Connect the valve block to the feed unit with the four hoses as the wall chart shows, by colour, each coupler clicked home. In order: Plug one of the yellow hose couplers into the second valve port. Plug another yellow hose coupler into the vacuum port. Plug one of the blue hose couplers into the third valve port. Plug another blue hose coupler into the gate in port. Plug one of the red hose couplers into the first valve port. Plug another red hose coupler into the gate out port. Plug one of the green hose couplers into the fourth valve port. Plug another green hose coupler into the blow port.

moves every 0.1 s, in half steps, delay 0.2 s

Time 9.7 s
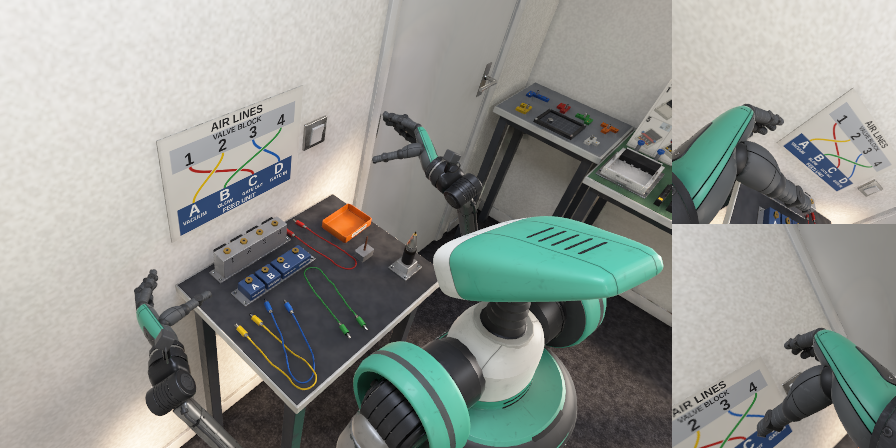C543 R542658491406519529519457588096t515488623i521606624m504606625r487607622l472604602e618738462 L444701405531503595595500469096t515512623i521394624m504394625r487393622l472396602e514753326

hold
Lm500502500
Li498500500m500519499r500511501l500502501
Li496500500m500544485r500542494l502524507
Li495500500m502554462r502563467l506554496
Lm502540457r503550448l507560468
Li498500500m502516470l505537455
Ll501510466
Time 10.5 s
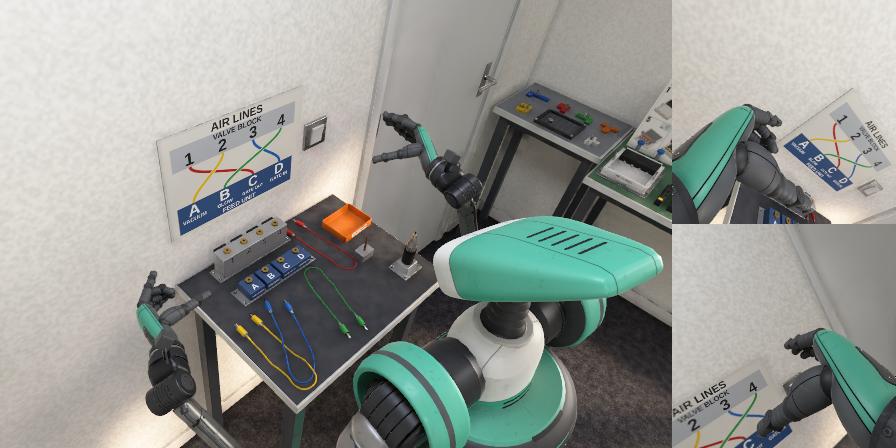C543 R542658491406519529519457588096t515488623i521606624m504606625r487607622l472604602e618738462 L444701405531503595595500469076t515512623i517395624m505448598r489451601l476439605e514753326

Lm500501494l500500486
Li500501500m500500496r500499495l500499494
L505510503497498501500t500494501i500506501m500500497
L512524511491494499500t500489501i500511501
L520538516487492498500t500488501i500514498
